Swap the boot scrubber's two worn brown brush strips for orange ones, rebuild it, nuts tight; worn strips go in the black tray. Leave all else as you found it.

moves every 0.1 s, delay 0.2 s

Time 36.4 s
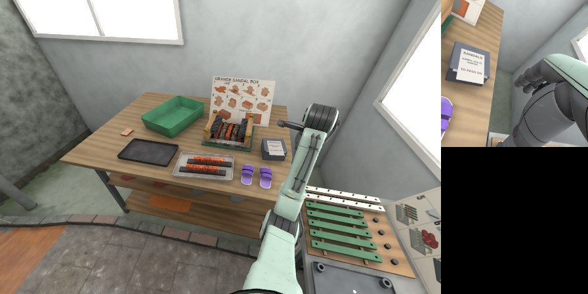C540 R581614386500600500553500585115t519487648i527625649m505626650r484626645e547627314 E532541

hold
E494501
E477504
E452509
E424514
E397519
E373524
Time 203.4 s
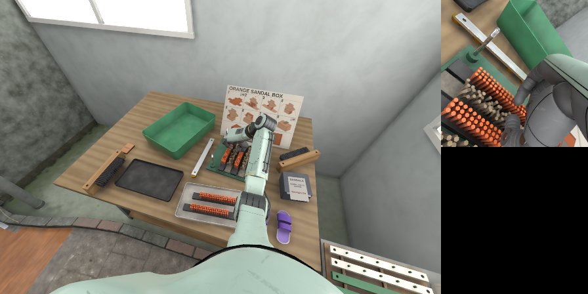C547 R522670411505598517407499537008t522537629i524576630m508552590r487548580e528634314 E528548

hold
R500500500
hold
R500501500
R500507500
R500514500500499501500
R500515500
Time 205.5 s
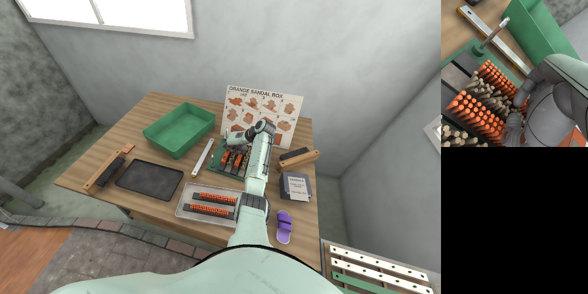C547 R522677411504598517407498536005t522539628i524574630m508552588r487548578e528635314 E528548

Rm500500496
Rm500500496r500500497
Rt501512494m501500496r500501497
hold
Rm500500496r500501497
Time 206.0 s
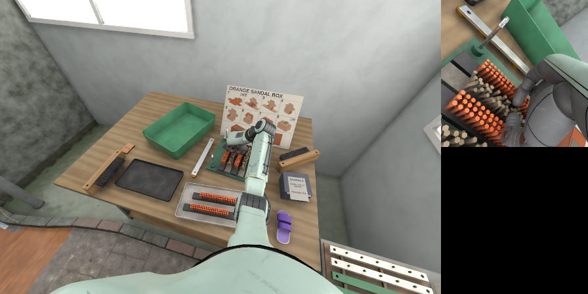C547 R522676412504598517407498536005t523539628i525574631m508552581r487549573e528635314 E528548

R500502499
R500499499499500500500m500501497r500501497
R500497500497500501500
R501495501496500501500
R501495501497500501500i501487493m500501499r500502499
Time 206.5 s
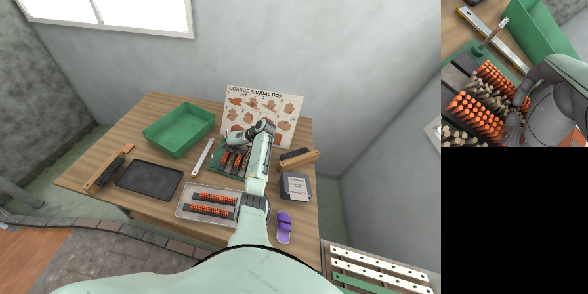C547 R522676411504599516407498536005t523539628i525573631m508553577r487550569e528635314 E528548

R500497500
R499498497
R498499494
R498501494501500500500
R499502497502500499500
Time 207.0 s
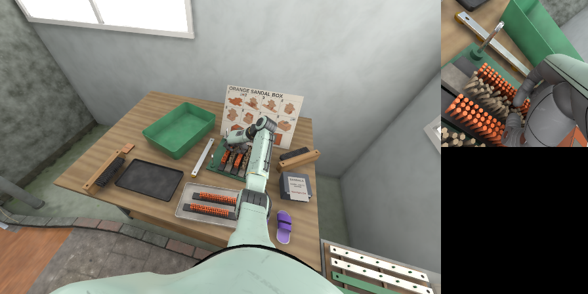C547 R522675410503599512407498536006t522539629i524573631m508554576r487552567e528632316 E528548

hold
hold
R500500500
hold
Rt502511495i502489495
R500502500t501508496i501491496
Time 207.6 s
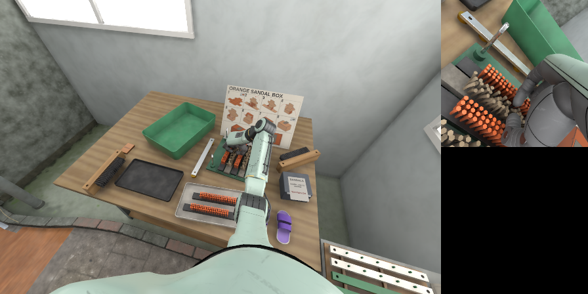C547 R521676409504599514407498536006t522539629i524573631m508554576r487552567e528635313 E528548

R500505500t501506497i501493497
R500505500t501505497i501494497
R500506500t501504498i501496498
Rt500503499
Ri500497499m500500501r500499501
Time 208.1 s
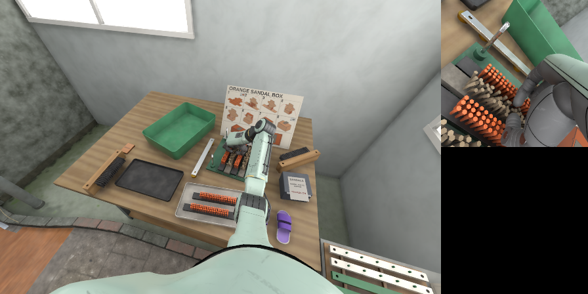C547 R521676410503599514407498536006t523538628i524573630m508554576r487552567e528635314 E528548

Rm500499502
Rt500503499i500498499m500499503r500499502
Rt500504499i500497499m500499503r500499503
Rt501508497i501493497
R500503499t501512495i502489495r500500501
R499500496t501513495i502488495m500501498r500500498
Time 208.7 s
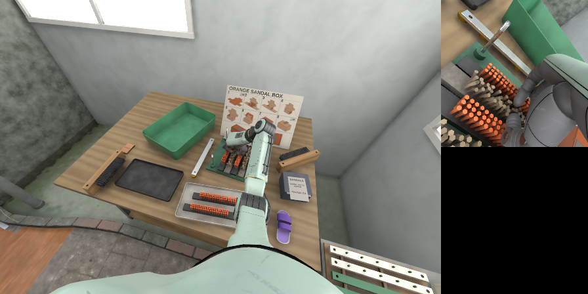C547 R521676410503599514407498536006t522538628i524573630m508553579r487551570e528635314 E528548

R498498493499500501500r500501497
R494498485m500501497
R492496480t502513494
R493488481
R495478488
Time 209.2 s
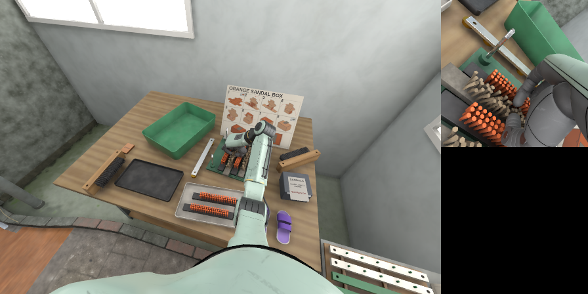C547 R519676405503599513407498536006t522539629i524573631m508554577r487551568e527637311 E528548

R497476494
R499479497
R500487499
hold
R500499500
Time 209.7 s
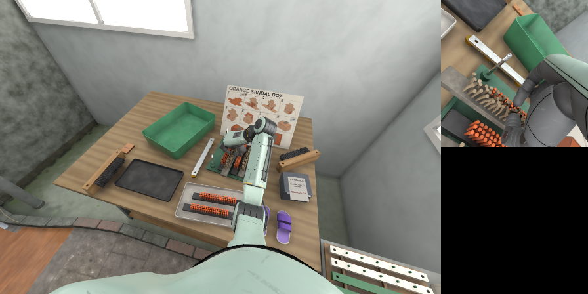C547 R517665400503599514407498536006t522539629i524573631m508554576r487551568e526640308 E528548

hold
R500498500
R499487500
R497475499500501499500
R488465497500505499500
R476463495500510500500
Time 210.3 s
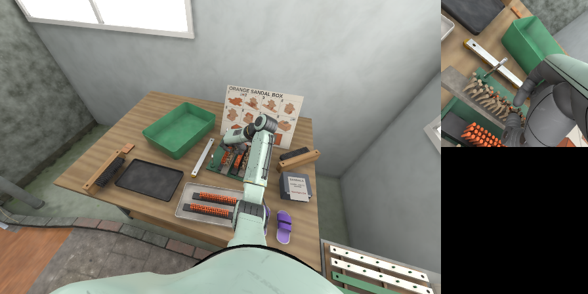C547 R517659400503599514407498537006t522539629i524573631m508554576r487551568e526638310 E528548

R459474492500517501500
R446488489500522501500
R440497488500524501500
R439500487500525501500
R441502487500525501500
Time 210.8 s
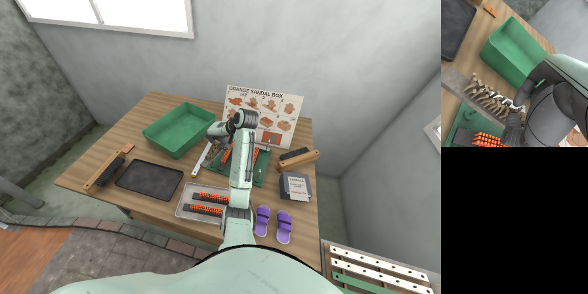C547 R497648396506599512422497562006t523539629i524573631m508554576r487551568e517642306 E528548

R442501488500524501500
R442501489500524500500
R442502489500524500500
R442502488501524501500
R443501488501524501500
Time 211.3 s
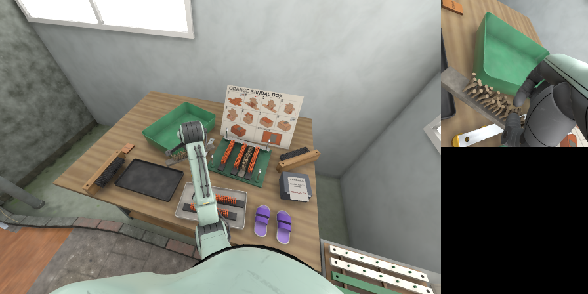C547 R464649388511599508459497591006t523539629i524573631m508554576r487551568e496648296 E528548

R442501488500525501500
R441502489500525501500
R443510489500524500500
R448521490500522500500
R461531492500516501500
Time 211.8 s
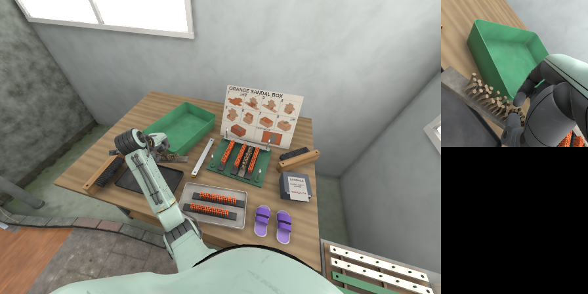C547 R432651382512599503505497600006t523539629i524573631m508554576r487551568e475643294 E528548

R476539495501510501500
R488537498501506501500
R497529499
R500516500
R500506500
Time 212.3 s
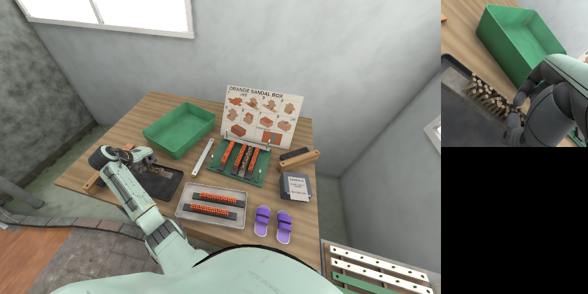C547 R416669378512599500529496596006t523539629i524573631m508554576r487551568e464639291 E528548

hold
hold
R502506501500500501500
R502513502
R502516502501499501500t501513493
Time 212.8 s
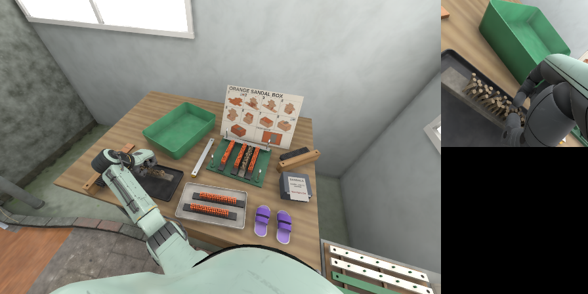C547 R416672378511599501528496596006t523539629i524573631m508554576r487551568e464640290 E528548

R501514501
R500511500
R500507500
R500504500
hold
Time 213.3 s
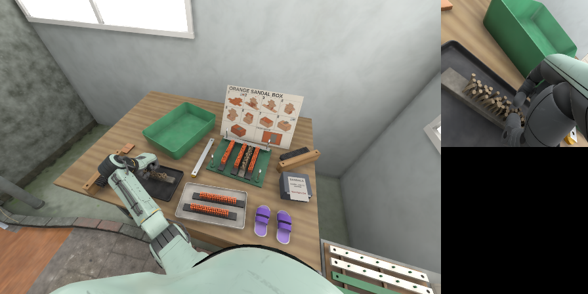C547 R417680379510599501528496596006t522539629i524573631m508554576r487551568e467642289 E528548

hold
Rt500507497i501493497
Rt500500501i500499500
Rt500499500i500501500
hold
Rt500498500i500502500
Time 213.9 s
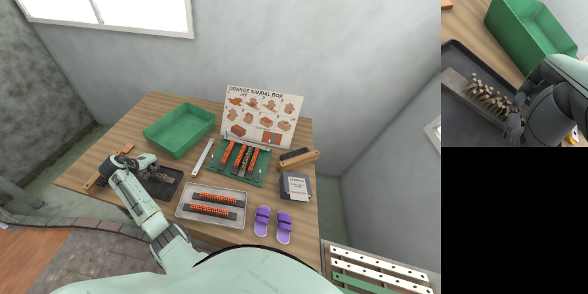C547 R417680379510599502528496596007t522538629i524574631m508554576r487551568e467642289 E528548

Rt500498500i500502500
Rt500499500
Rm500499505r500498504
R501493500m500500507r500497507
R501482500m500500507r500497508
R504469501500499500500m500500507r500499507
R510458502500497500500m500499506r500500505
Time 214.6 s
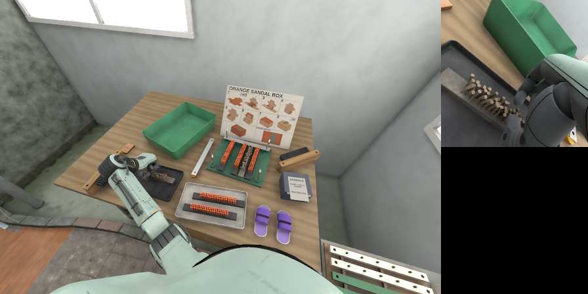C547 R417678379510599502528496596009t522537629i524576631m508553581r487549573e467642289 E528548

R522457505500492500500m500499505
R537464508499487499500
R549477510499483498500r500500501
R556489511500481498500
R558497511500480499500
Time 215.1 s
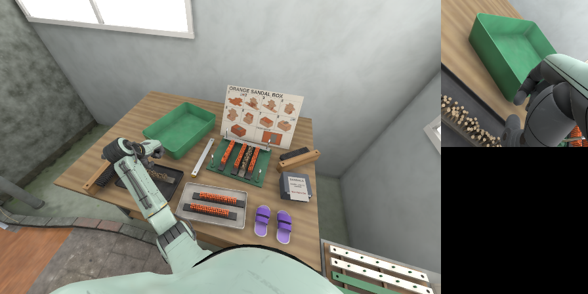C547 R432657382511599503509496600008t522537629i524576631m508553589r487548579e474644292 E528548

R558500511500480499500m500500501
R558500511500480499500
R558500511500480499500
R559500512501480498500
R559499512501480498500
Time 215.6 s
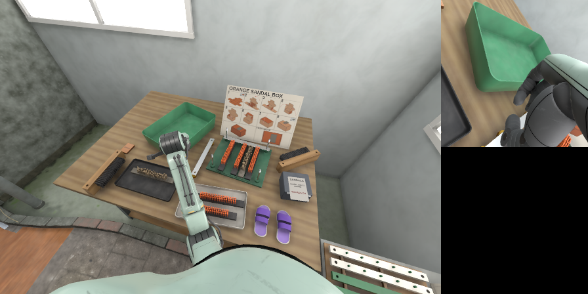C547 R461656388510599507474496596008t522537629i524576631m508552590r487548580e491650291 E528548

R558500511500480499500
R558500511500480499500
R558500512500480499500
R558500512500480498500
R558499512500480498500
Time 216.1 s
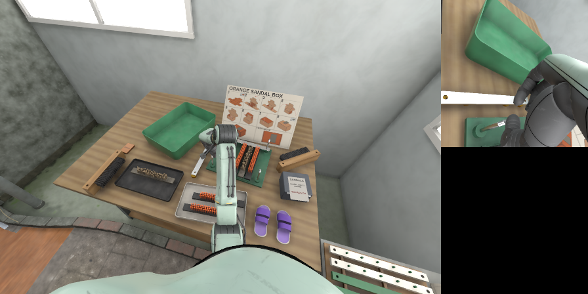C547 R494656395509599512439496579008t522537629i524576631m508552590r487548580e508649296 E528548

R558499512500480499500
R558502511500480499500
R557507511500481498500
R548516509500484498500
R532527506500489499500
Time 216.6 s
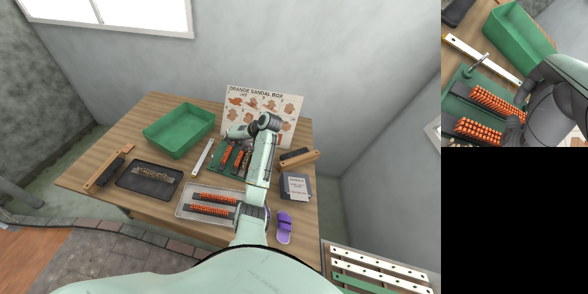C547 R526657402506599516413497550008t522537629i524576631m508552590r487548580e527640308 E528548

R517531504500493499500
R507527502
R502517500
R500507499
hold
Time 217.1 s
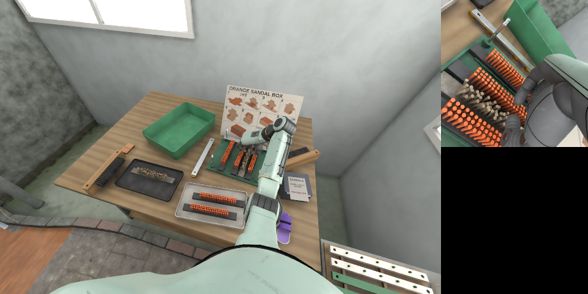C547 R539671405504599516407498536008t522537629i524576631m508552590r487548580e536634312 E528548

hold
R499507500
R499514499501500500500
R500515499
R500512500
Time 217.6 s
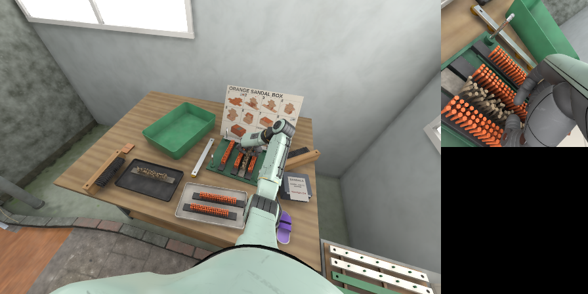C547 R538673405505599516407498536008t522537629i524576631m508552590r487548580e535634311 E528548

R500507500
hold
hold
Rt500502501i500497500
Rt500504500i500495500
hold
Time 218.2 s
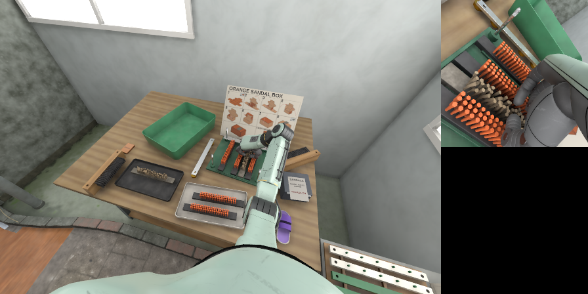C547 R538677405504598517407498536008t522537628i524575630m508552590r487548580e535636310 E528548

Rt501500500i500498499
Rt501505498i501494497m500500497r500500497
Rt502510495i502490494m500499496r500500496
Rt502512495i502488494
Rt502513495i502487494m500500496r500500496
Rm500500496
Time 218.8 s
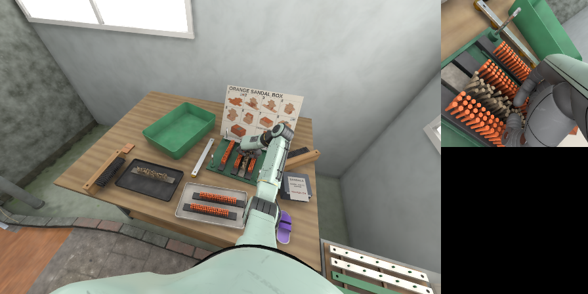C547 R538677405504598517407498536005t522539628i524573630m508552587r487548577e535636310 E528548

Rm500500496r500500497
Rm500500496r500501497
R500503500
R500500500499500500500m500500496r500501497
R501498501498500500500
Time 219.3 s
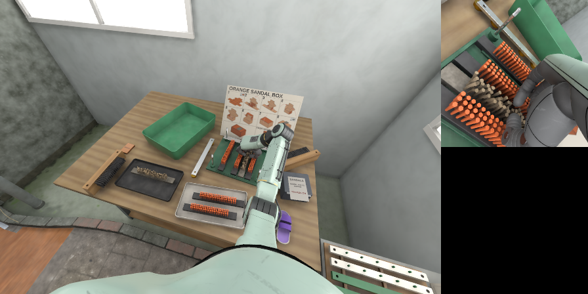C547 R538677405504598517407498536005t522539628i524573631m508552581r487549572e535636310 E528548

R501496502496500501500m500501497r500501497
R501495502t502511495i502488494
R501496501498500501500t502513494i503487493r500501498
R500498499t502509496i502491495m500501498r499502499
R498499495t501505497i501494497
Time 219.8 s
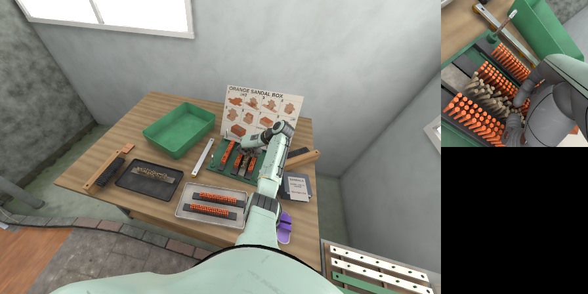C547 R539675405504599513407499536005t522539629i524573631m508553577r487550568e536633312 E528548

R497500493501501500500m500501499
R498501496502500499500
hold
R500500500501500500500t501507497i501493497
Rt501508496i501492496
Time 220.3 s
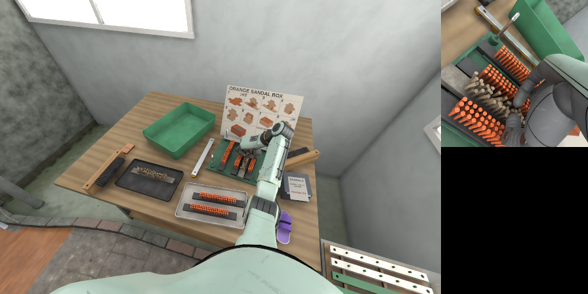C547 R538676403504599514407499536006t522538629i524573631m508554575r486552567e535635311 E528548

Rt501510496i502491495
Rt501511495i502489494
R500501500t501510496i502490495
R500503500t501508497i501492496
R500504500t501506498i501494497
R500505499t501505498i501495497
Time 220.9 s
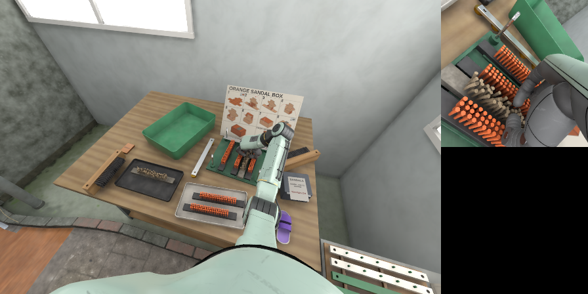C547 R538676403504599515407498536006t522538629i524573631m508554575r486552567e535636310 E528548

Rt501504498i501496498
R500505500t501503499m500500501r500499500
Ri500497499r501499501
Rm500499502r501499502
Rt500502499m500499503
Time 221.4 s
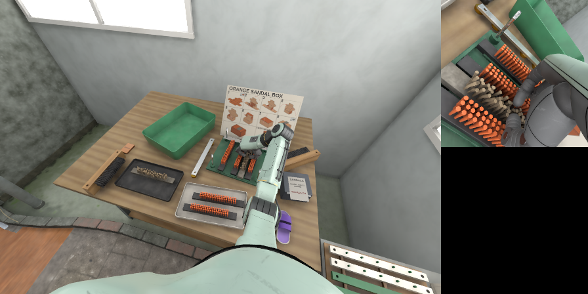C547 R538676403504599515407498536007t522538628i524573630m508554576r486552567e535636310 E528548

Rt501505498i501496498m500499504r500499503
Rt501509496i502492496m500500502
R500502498t501514495i502488495m500500499r499500500
R499499495499500500500r500501498
R496498489498500500500t501513494m500501497
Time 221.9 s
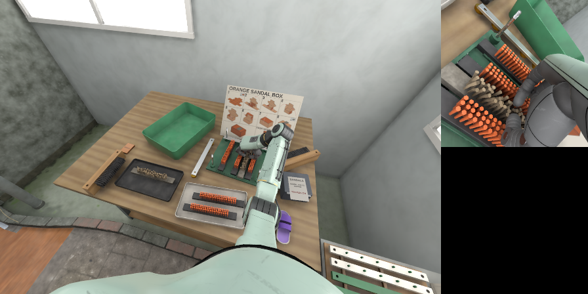C547 R538677403504599515407498536006t522538628i524573630m508553580r487550571e535636310 E528548

R493498482r500501498
R492494480i503487493
R494484484
R496477489
R498477494500500500500
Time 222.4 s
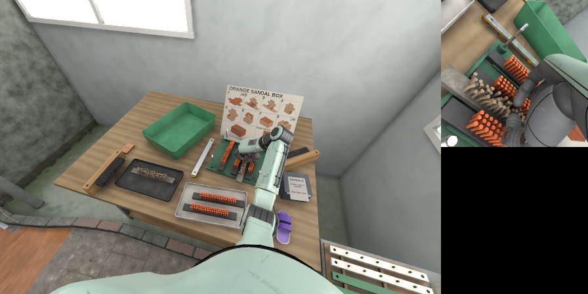C547 R535673395504599514407499536006t522539629i525573631m508554576r486552568e533641305 E528548

R499481498
R500490500
hold
R500500500
hold
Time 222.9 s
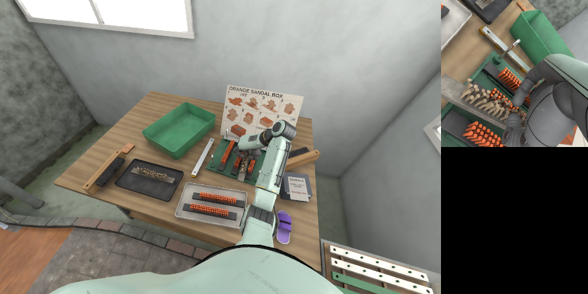C547 R534665393504599514407499536006t522539629i525573631m508554576r486552568e533640305 E528548

R499495500
R499484500
R495474499500502500500
R485466497500505501500
R472467494500510501500
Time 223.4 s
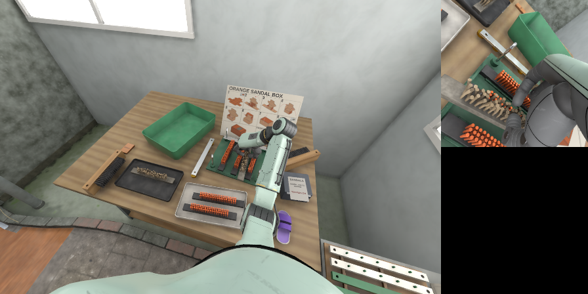C547 R533659393504599514407499537006t522539629i525573631m508554576r486552568e533639306 E528548

R457478490499516501500
R446490488499520502500
R442498487500521502500
R442501487500521502500
R442501486499521502500
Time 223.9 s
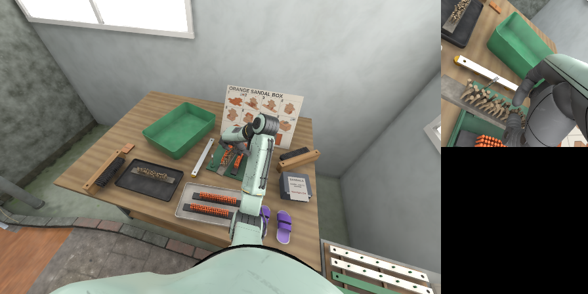C547 R509649387506599512423497564006t522539629i525573631m508554576r486552568e520646300 E528548

R443501487499521502500t503513493i501488494m500500499
R443502487500520502500
R444502487500520502500
R445501488500520502500
R446501488500520502500
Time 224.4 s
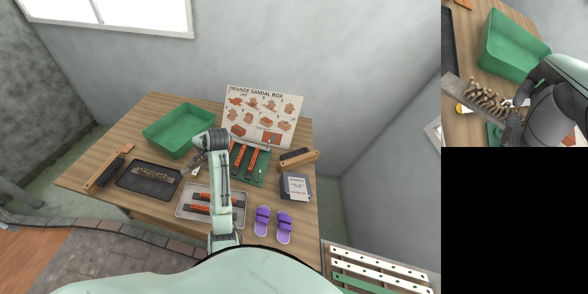C547 R478650380507599508455496589006t523539629i524573631m508554575r486552568e502652289 E528548

R445501488499520502500
R445501487499520502500
R444501487500521502500
R443501487500521501500
R442501487499521501500
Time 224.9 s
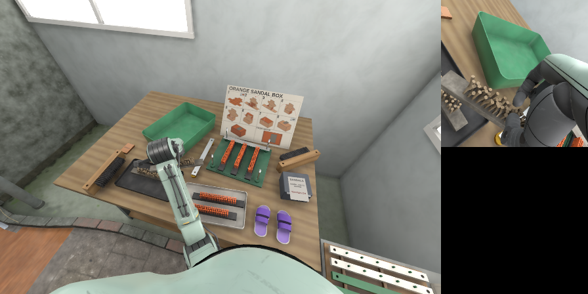C547 R450651373506600505489496599006t523539629i524573631m508554575r486552568e489652286 E528548

R443504488499521502500
R448514489500519502500
R455525490500517502500
R468534492500512502500
R481538495500507501500
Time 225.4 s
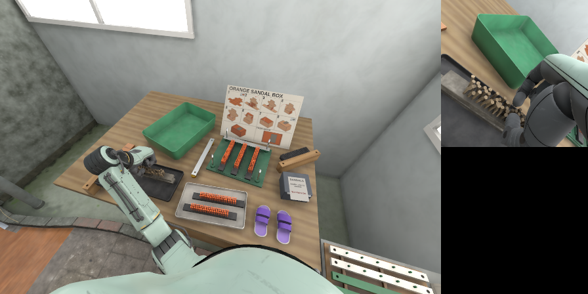C547 R420655366505600502527497596006t523539629i524573631m508554575r486552568e468645286 E528548

R492533498500503501500
R498523500
R500512500
hold
hold
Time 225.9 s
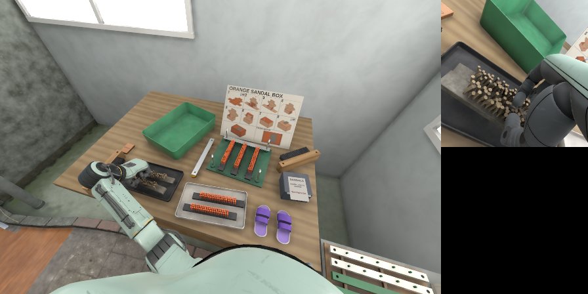C547 R412672364504600501537497593006t523539629i524573631m508554575r486552568e465644282 E528548

hold
R501504500500495501500
R502510500500491502500
R502513500500493502500
R501514500500497501500
R500512501500499500500
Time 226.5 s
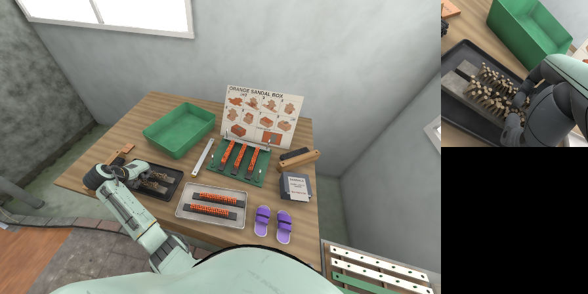C547 R412675364502600502530498595006t523539629i524573631m508554575r486552568e468646281 E528548

R500509500
hold
R501501499
hold
hold
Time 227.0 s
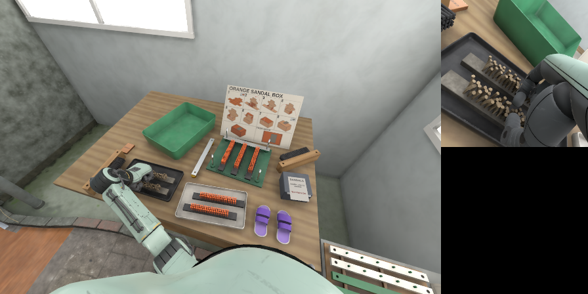C547 R412680364502600501528498596006t523539629i524573631m508554575r486552568e470648280 E528548

Rt500510495i501490495
Rt500503499i500497499
Rt500499500i500501500
hold
R500501500t500498500
Ri500502500
Rt500496500i500504500
Rt500494500i499508500m500499504r500499503
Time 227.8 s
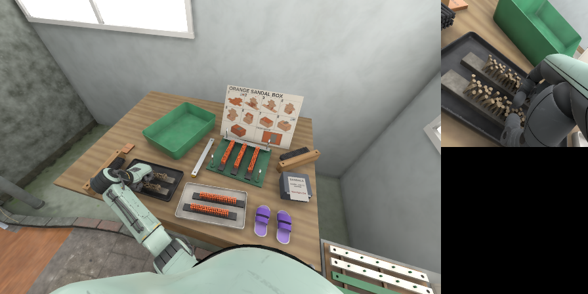C547 R412680364502600501528498596007t523538629i524574631m508554575r486552568e470648280 E528548

Rt500495500i499506500m500498508r500499506
Rm500499510r500499506
R500499500m500499509r500499506
R500494500m500500506r500498505
R500489500r500498505
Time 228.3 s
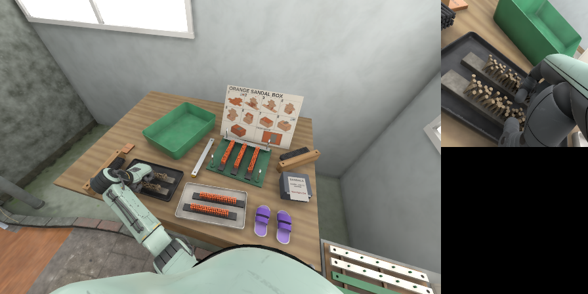C547 R412680364502600501528498596016t523532629i523581631m508552583r486551573e470648280 E528548

R500488500m499500502
R500491500
R500495500
hold
R500499500
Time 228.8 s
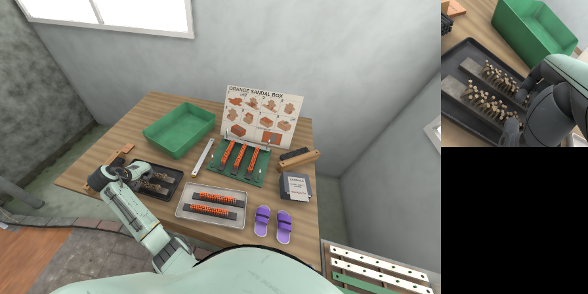C547 R412675364502600501528498596016t523532629i523581631m508552589r486549579e469647281 E528548

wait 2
Rt500497505i499504506m500500505
Rt500486515i499517516m499507526
Rt501473520i503533519m499534552
Rt501465515i506533512m499563553
Rt499469505i506522503m502560534
